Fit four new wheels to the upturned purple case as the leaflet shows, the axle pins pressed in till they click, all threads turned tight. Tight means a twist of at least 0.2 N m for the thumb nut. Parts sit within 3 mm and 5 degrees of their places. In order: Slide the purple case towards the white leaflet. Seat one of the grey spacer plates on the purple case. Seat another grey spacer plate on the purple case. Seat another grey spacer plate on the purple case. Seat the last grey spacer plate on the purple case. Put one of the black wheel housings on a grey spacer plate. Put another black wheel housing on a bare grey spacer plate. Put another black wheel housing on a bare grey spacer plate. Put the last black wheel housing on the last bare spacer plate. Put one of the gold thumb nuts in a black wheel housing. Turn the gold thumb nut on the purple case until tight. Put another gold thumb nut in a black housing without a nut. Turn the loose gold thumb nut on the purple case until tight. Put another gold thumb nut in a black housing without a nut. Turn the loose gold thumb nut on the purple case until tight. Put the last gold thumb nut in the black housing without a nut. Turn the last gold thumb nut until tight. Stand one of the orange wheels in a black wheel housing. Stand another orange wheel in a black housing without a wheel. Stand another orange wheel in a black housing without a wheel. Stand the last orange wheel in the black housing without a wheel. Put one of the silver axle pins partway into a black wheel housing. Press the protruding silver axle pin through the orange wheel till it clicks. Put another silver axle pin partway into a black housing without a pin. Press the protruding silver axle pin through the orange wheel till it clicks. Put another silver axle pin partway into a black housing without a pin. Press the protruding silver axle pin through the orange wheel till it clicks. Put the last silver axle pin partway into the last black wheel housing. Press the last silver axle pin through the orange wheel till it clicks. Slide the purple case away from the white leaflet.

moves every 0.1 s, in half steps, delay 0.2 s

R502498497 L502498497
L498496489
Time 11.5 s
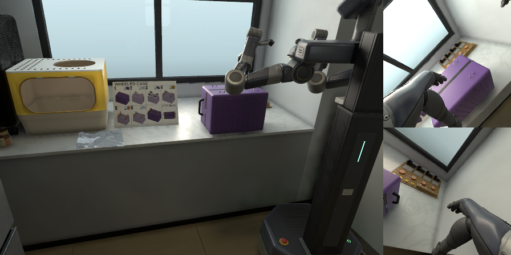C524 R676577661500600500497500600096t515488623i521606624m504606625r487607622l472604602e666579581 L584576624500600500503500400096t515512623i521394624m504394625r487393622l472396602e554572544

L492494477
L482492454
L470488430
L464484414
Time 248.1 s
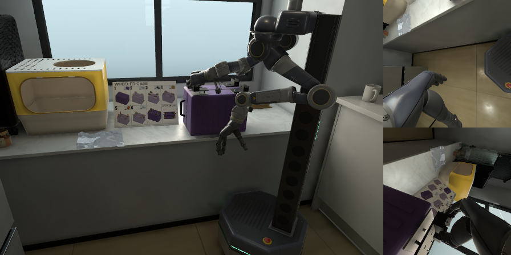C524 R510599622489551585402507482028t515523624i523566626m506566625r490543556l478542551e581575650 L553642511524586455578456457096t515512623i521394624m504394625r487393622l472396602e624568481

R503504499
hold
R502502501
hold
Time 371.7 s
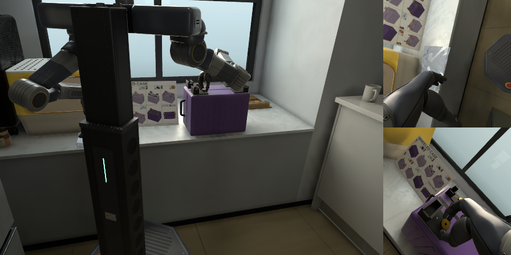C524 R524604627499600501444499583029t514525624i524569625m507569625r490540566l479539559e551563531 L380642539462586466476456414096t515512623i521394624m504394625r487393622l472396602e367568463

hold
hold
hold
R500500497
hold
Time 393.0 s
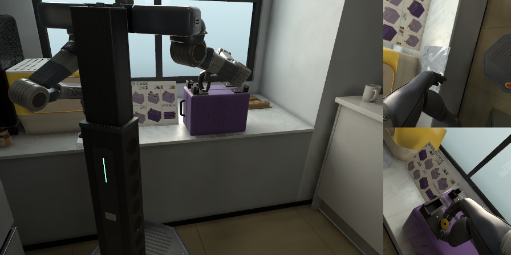C524 R525604627499600501439499579029t515525624i523569626m506569626r490541566l478539559e552560531 L380642539462586466476456414096t515512623i521394624m504394625r487393622l472396602e367567463

R499502499500512500500t500505500
R500502497500522500500t500505498i500497499m500499499r500500499
R500504497500538500500t501512496i499495498m500496497r500500497l501501498
R499502499500552500500t502511496e514498483
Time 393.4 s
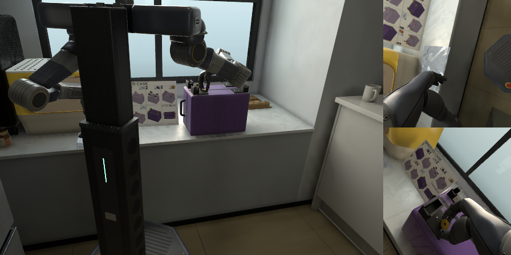C524 R524604627499600501446499584022t514528625i524565626m506565626r490541566l478539559e553561530 L380642539462586466476456414096t515512623i521394624m504394625r487393622l472396602e367567463

R499500499500560500500t503513496i499494498m500495498r500500497l501501497
R499500499500562500500t504519494i499491497m499492497r500500497
R496500499500566500500t504518495l500500498
R496500499500570500500t504520494i498490497r500500497l500500498
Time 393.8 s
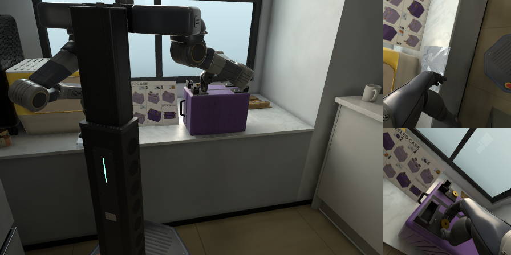C524 R525605627500600501486499599020t514529624i524564625m506564624r490541562l479540556e555561527 L380642538462586466476456414096t515512623i521394624m504394625r487393622l472396602e367568463

R496500501500574500500l500500498e478500529
R496500501500576500500r500501497l500501498
R496500501500574500500t505520493l500501498
R497500503500574500500e454494550
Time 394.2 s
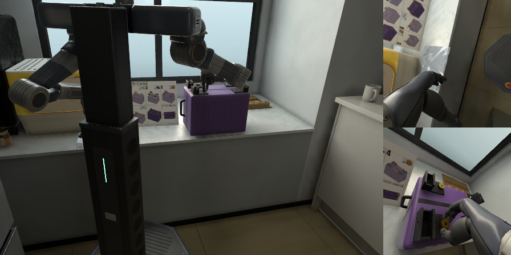C524 R524605627500600501539499592019t513529624i523564625m505563624r490541559l479540554e551561532 L380642538462586466476456414096t515512623i521394624m504394625r487393622l472396602e367568463

R497500503499576499500r500501498l500501498
R497500503499576499500
R499500501500576500500e437484554
R499500501500574500500
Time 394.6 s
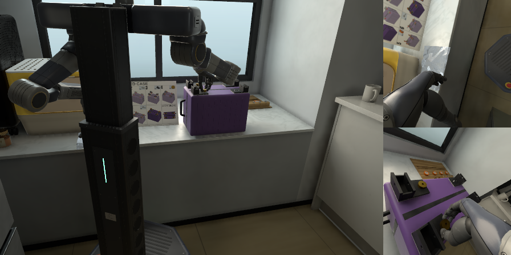C524 R524605627501600501582499557019t513529624i523563625m505563624r490542557l478542551e540560543 L380642538462586466476456414096t515512623i521394624m504394625r487393622l472396602e367568463

R500500503499574501500
R500500503499572501500
R499500501500558500500
R499500501500540500500
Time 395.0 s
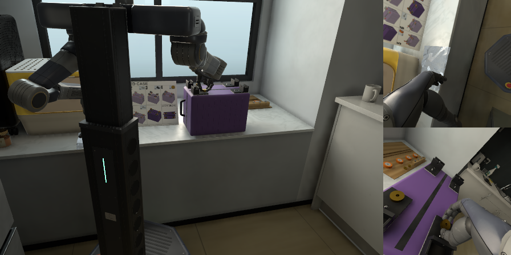C524 R524605628501600500600499506019t513529624i523562625m505564624r490542556l478542551e525556553 L380642538462586466476456414096t515512623i521394624m504394625r487393622l472396602e367568463

R500500500499520501500
Rt507520494m501491497r499501499
hold
hold
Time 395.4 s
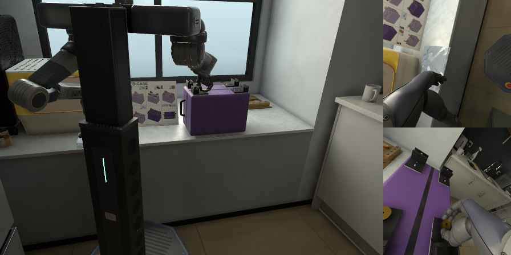C524 R524605628502600500599498487019t513530624i523562625m506564625r490543556l478542551e518554556 L380642538462586466476456414096t515512623i521394624m504394625r487393622l472396602e367568463

R500498500t503510497i499496498m500496498
R501496501501498501500t499500500i499500500m499500500r501500500
R501492501501492501500t500499500i500501500m499501500
R501488501499482501500t501498500i500503500m500503500
R500492497499460501500t501498499e549508481
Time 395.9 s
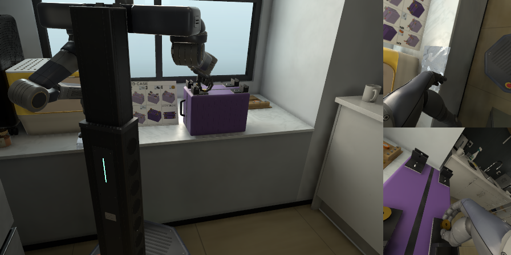C524 R524604628502600501599498490022t512527624i523563625m505566625r490543556l478542551e520554556 L380642539462586466476456414096t515512623i521394624m504394625r487393622l472396602e367568463

R500496494500438500500
R501498493499420501500t500499500i500502500r500498502l500499502
R500498494499412501500r499498504l500498504
R500502494501410501500t501499501i501502501m500501500l500499503e575518442
